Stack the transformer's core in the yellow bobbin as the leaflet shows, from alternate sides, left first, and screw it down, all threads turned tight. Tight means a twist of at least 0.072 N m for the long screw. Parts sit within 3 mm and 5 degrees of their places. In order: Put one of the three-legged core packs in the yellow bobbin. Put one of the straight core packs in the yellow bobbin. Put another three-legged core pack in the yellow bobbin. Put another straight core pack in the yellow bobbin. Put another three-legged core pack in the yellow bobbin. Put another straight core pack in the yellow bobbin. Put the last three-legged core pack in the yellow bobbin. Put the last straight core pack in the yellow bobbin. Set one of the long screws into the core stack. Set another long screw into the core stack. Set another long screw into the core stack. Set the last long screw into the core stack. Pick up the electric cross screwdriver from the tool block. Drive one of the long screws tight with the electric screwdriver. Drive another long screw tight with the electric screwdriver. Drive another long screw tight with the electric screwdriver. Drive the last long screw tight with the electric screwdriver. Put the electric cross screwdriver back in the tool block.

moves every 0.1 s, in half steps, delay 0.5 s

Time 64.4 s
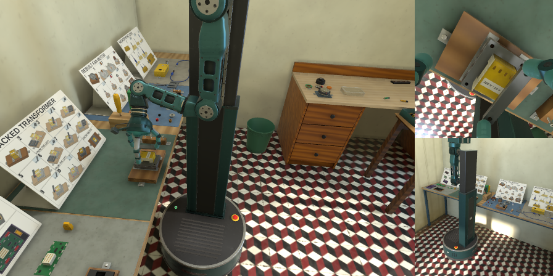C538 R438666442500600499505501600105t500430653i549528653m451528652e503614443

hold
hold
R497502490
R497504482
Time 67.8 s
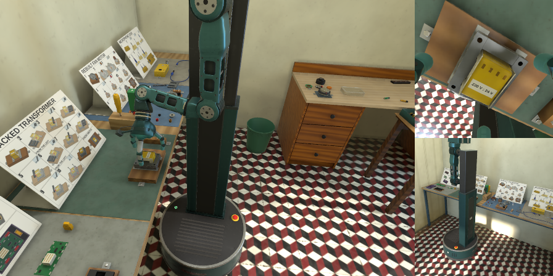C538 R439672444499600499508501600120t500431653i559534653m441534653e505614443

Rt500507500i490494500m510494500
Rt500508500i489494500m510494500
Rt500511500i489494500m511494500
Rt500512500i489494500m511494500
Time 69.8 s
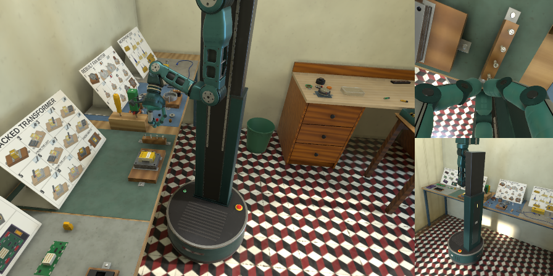C538 R445663486499600500525501597005t500488652i508505652m492505652e509614474

B426504445
B428504445
B431504447
B433504450
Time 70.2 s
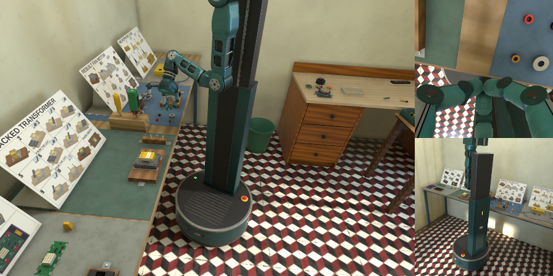C538 R459662529499600500542501591005t500488652i509505652m491505652e521614509

B438503454
B443503458
B449502462
R499500496 B456502467
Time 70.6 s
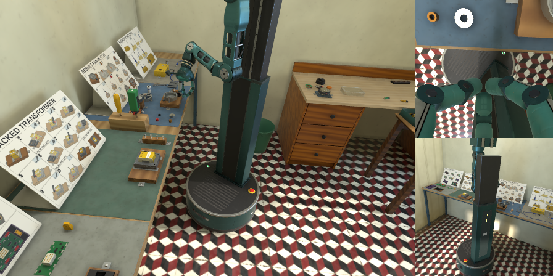C538 R478662565499600500557501582006t500488652i510506652m490506652e535614535

B463502472
B469501477
B477501485
B486501490
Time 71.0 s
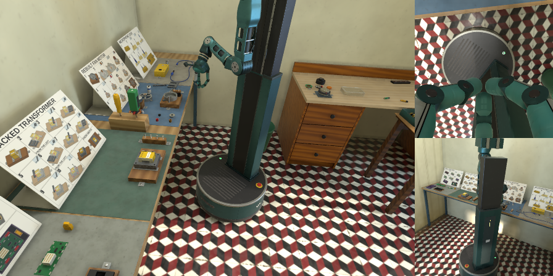C538 R496662590499600500566501575006t500488652i510506652m490506652e547614550

R497500497
B503501492
B511500482
B520500468
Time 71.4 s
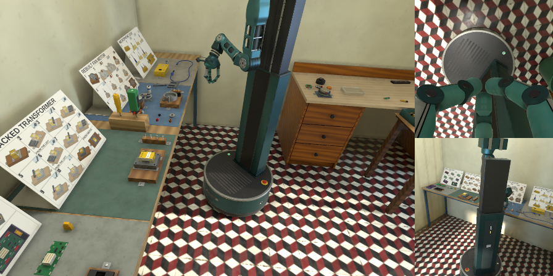C538 R511662606499600500573501569006t500488652i510506652m490506652e558614562

B529499455
R498500501 B537498443
B544498434
B549497428
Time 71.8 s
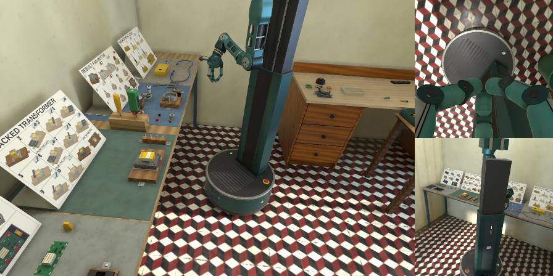C538 R514662609499600500574501568006t500488652i510506652m490506652e561614564

B554496420
B557495415
B558495416
B558495417
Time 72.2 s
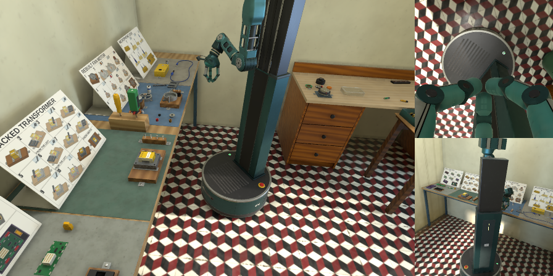C538 R508662609499600500582501557006t500488652i510506652m490506652e545614558

B557495420
B554495424
B550496431
B545496439
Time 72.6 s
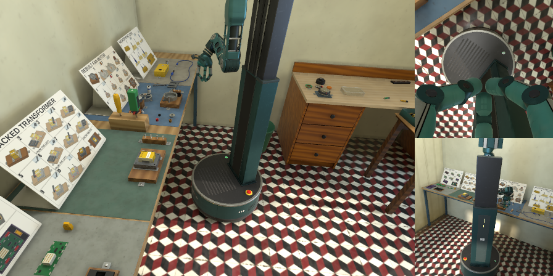C538 R498662611499600501591501541006t500488652i510506652m490506652e528614554

B538497449
B529498461
B521498473
B513499484
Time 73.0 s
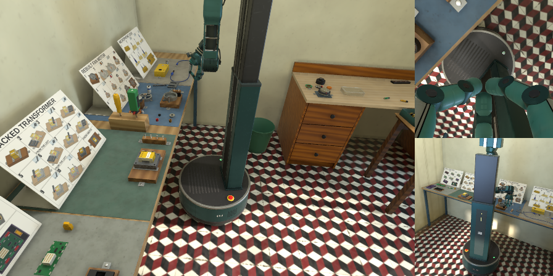C538 R487662616499600501598500518006t500488652i510506652m490506652e503614553

R504500499
hold
hold
hold
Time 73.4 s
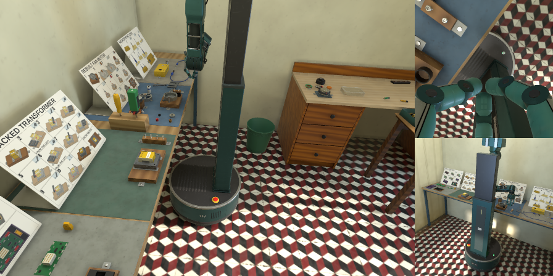C538 R480662621500600501600500503006t500488652i510506652m490506652e486614556

hold
hold
R481508516500506500500 B500500500
R462516535500514500500
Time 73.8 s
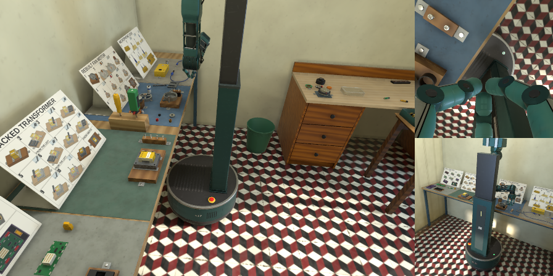C538 R478662621500600501600500500006t500488652i510506652m490506652e483614557

R441524556500528500500
R426528568500540500500
R416532577500550500500
R410534579501552502500
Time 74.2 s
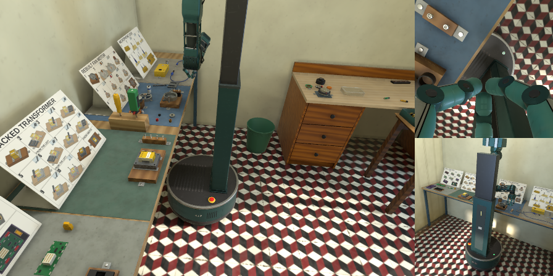C538 R479662621499600501600501500006t500488652i510506652m490506652e483614557

R412534579502550501500
R418534573502544501500
R438534555502530501500
R460532536502516501500
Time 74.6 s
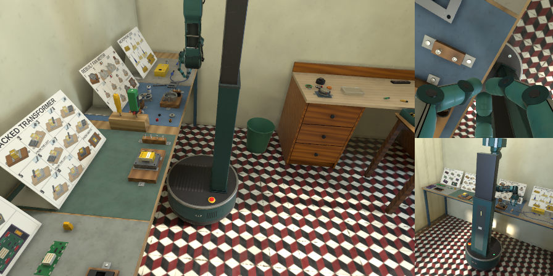C538 R468667632500600500598500482006t500488652i510506652m490506652e483614563

R482520517
hold
hold
hold
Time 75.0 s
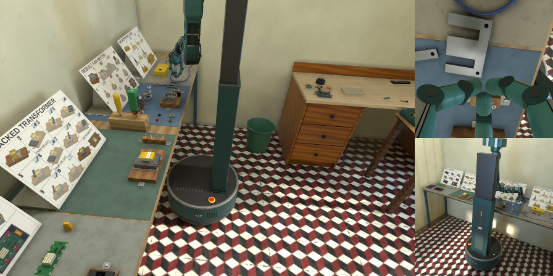C538 R450674647501600499586499449006t500488652i510506652m490506652e480613575

R502522499
R502542501
R502548501
R503540503501502502500
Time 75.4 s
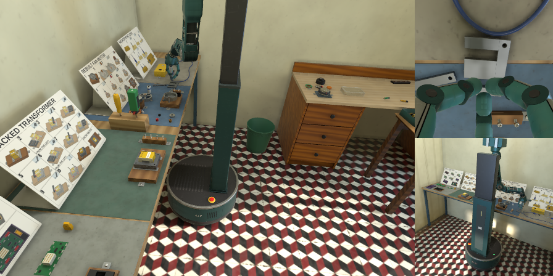C538 R444679652500600500582499443006t500488652i510506652m490506652e478612580

R502530501
R501522498
R503514497
R508510498
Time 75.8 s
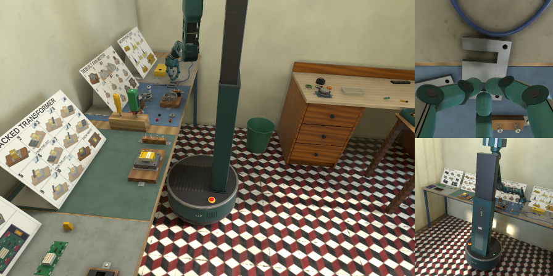C538 R445683652500600500582500443006t500488652i510506652m490506652e477612580

R517510495
R529510492m499500501
R537510490i501501501
R540510487t500499501
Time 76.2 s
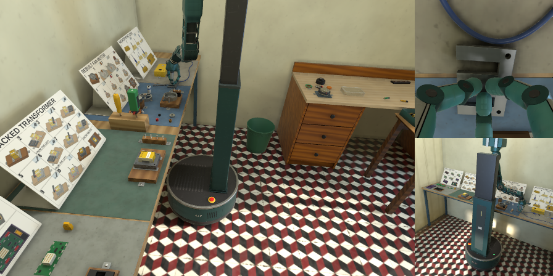C538 R445690653499600500582501443006t500489652i510506652m490506652e477611582

R542510486
R542510486i502501502m498501502
R542510486i501500501
R540510487m499500500
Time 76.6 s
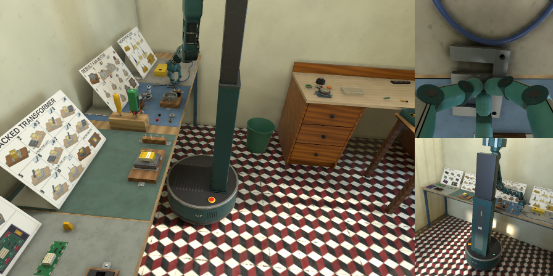C538 R448690653499600501582502443004t500489652i509505652m491505652e478611581

R529496494i499500499
R518482497
R508474498
R502470499
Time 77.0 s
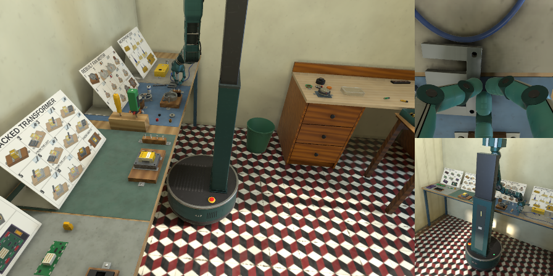C538 R455690651498600501582502443006t500489652i510506653m491505653e480612578

R500462500
R500458500
R500470500
hold
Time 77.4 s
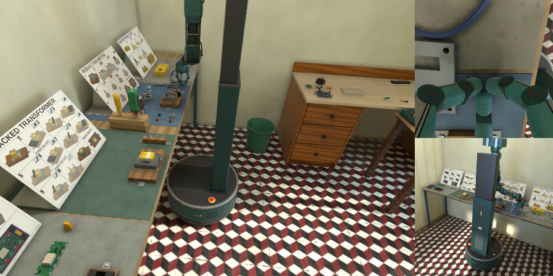C538 R462689649499600500582501443007t500488653i510506653m490506653e482613576

hold
hold
R478496504
R457490508
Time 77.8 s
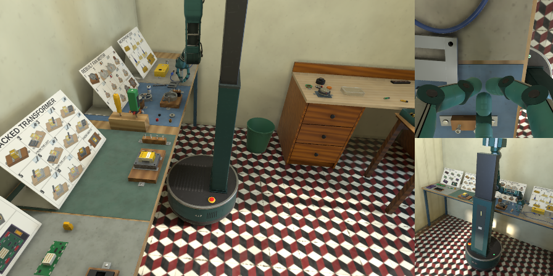C538 R462681649499600501582501443007t500488653i510506652m490506653e482613574

R437486513
R431486513
R439496513
R458508507
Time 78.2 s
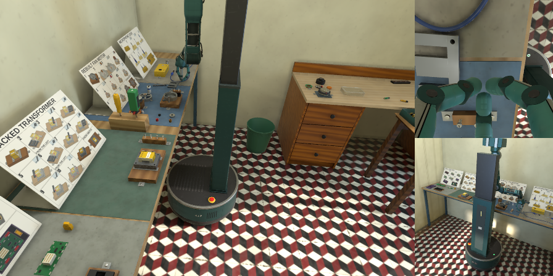C538 R462680649499600500582501443007t500488653i510506652m490506653e482613574

R478508504
hold
hold
hold
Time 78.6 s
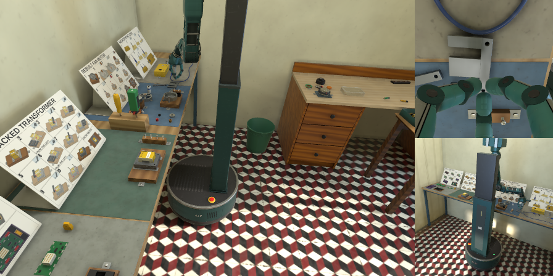C538 R449678652500600500582500443007t500488653i510506652m490506653e480612577

R502522499
R502542501
R501546502
R501538502
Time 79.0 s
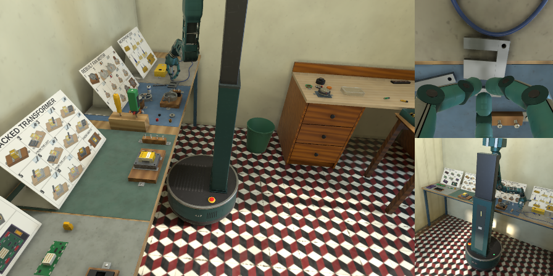C538 R445679652500600500582500443007t500488653i510506652m490506653e478612579

R500530500
R501522498
R504514499
R510512497499498498500
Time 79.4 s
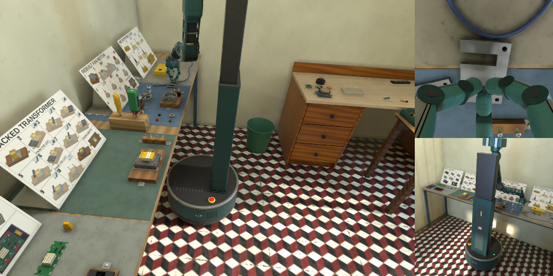C538 R445685652500600500582500443007t500488653i510506652m490506653e478612580

R519512495
R529512492
R539512489
R542512486
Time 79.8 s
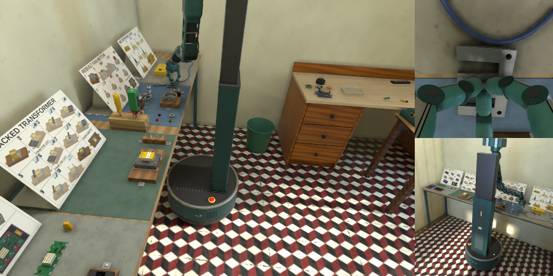C538 R445690653499600501582501443006t500489652i510506652m490506652e477611582

R544512486i501501501
R542512486
R542512486m499501501
R540510487
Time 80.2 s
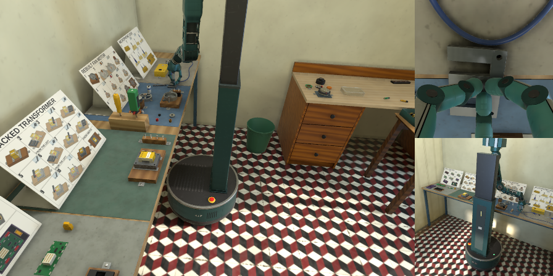C538 R448690653499600501582501443005t500489652i509505652m491505652e478611582

R528494494
R516482498
R508474498
R503468497
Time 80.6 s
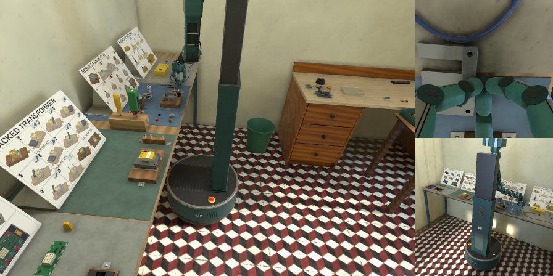C538 R456690651499600501582501443006t500489652i510506653m490506652e480612579

R500460500
R500458500
R500472500m501500500
hold
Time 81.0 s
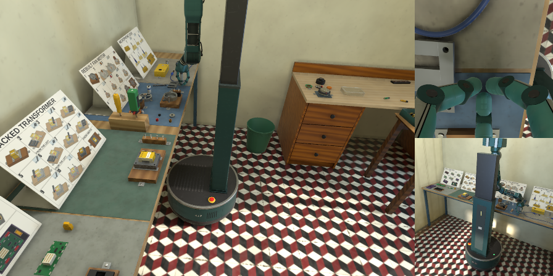C538 R462688649500600500582500443007t500488653i510506653m490506653e482613576

hold
hold
R478496504
R457490510
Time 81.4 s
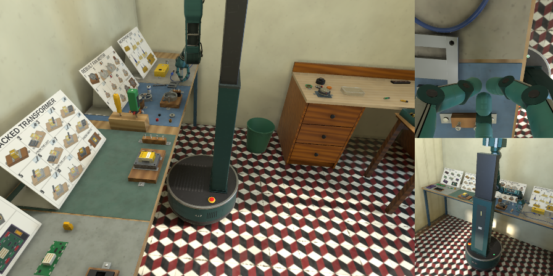C538 R462681649500600500582500443007t500488653i510506653m490506653e482613574

R437486513
R429486514
R439496513
R459506509
R480508503
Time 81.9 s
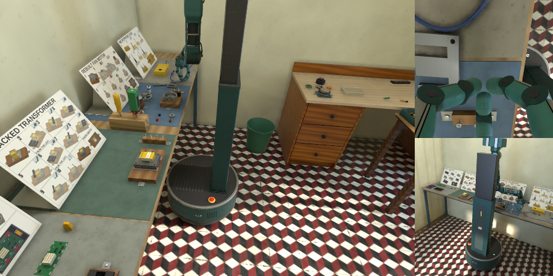C538 R461680649500600500582500443007t500488653i510506653m490506653e482613574

hold
R500500500
hold
R500504500
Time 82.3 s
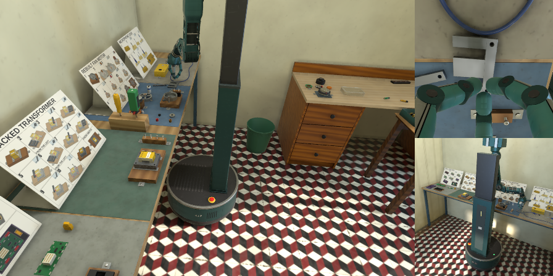C538 R448678652501600500582499443007t500488653i510506653m490506653e479612579

R500520500
R500538500
R500546500
R500542500
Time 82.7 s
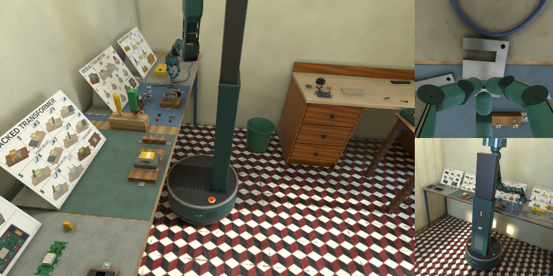C538 R445679652500600500582500443007t500488653i510506653m490506653e478612580

R500532500
R502522499
R504512499
R509514495
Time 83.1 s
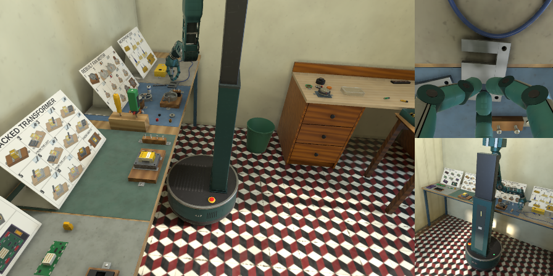C538 R445683653500600500582500443007t500488653i510506653m490506653e477612581

R519514495500502500500
R529514492
R538514487
R542512486m498501501
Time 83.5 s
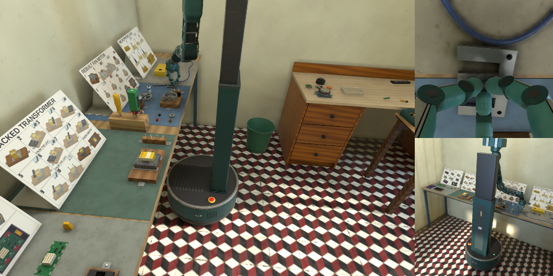C538 R445690653500600500582500443006t500489653i510506652m491505653e477611583

R544512486m497502501
R542512486
R542512486m497502501
R542512486m499501501
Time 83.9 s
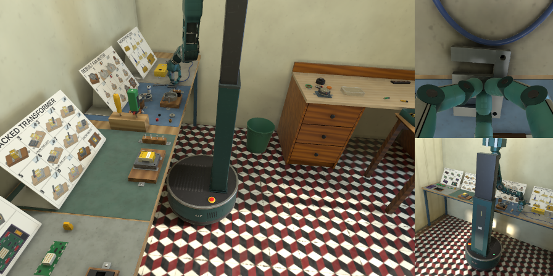C538 R447690653499600501582502442004t500489652i509505652m492505652e478611581

R529498492m501500500
R517482495
R508474498
R501470498
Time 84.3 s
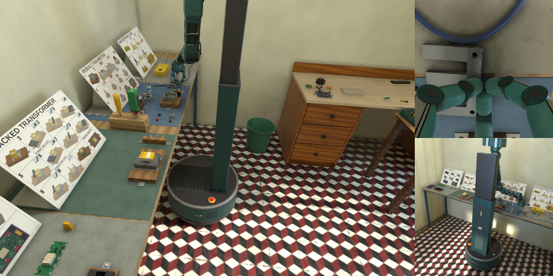C538 R456690651498600501582502442006t500489652i510506653m490506652e481612578

R500462500
R500458500
R500470500
hold
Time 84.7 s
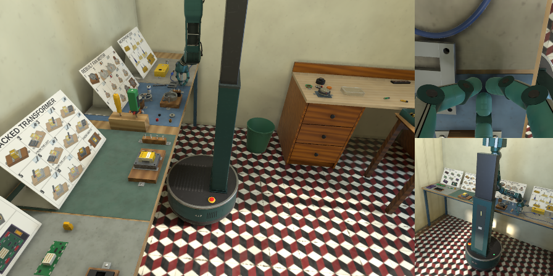C538 R462690649499600501582501443007t500488653i510506653m490506653e482613576

hold
hold
R481496505
R459490509
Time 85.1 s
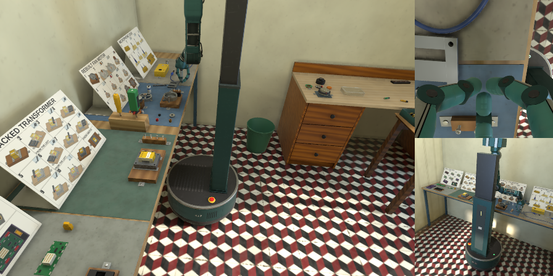C538 R462682649500600501582501443007t500488653i510506653m490506653e482613574

R437484513
R429486514500498500500
R439496513
R458508507
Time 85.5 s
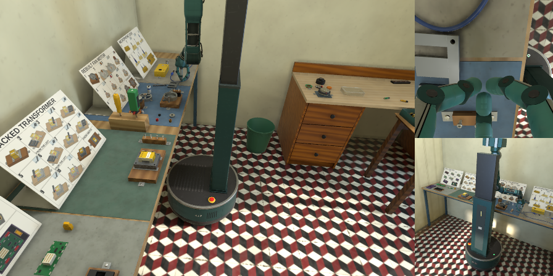C538 R462681649500600500582500442007t500488653i510506653m490506653e482613574

R478508504
hold
hold
hold
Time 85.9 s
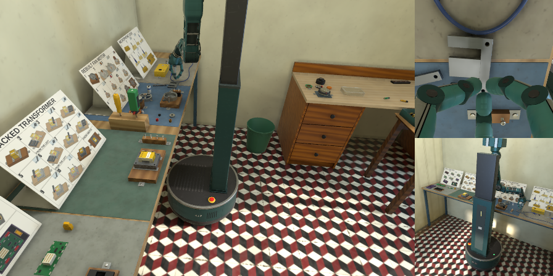C538 R449678652500600500582500443007t500488653i510506653m490506653e480612577

R502520499
R502540499
R502548499
R501540502
